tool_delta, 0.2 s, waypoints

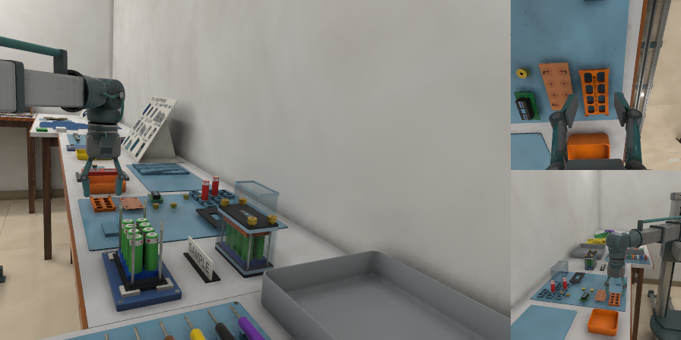R -344 243 817, 0 100 -1, -88 0 -48, 57. Base. Camera 1086, 2 19 98, 100 -9 0

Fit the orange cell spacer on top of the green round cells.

R495499520500499499500 B499500500
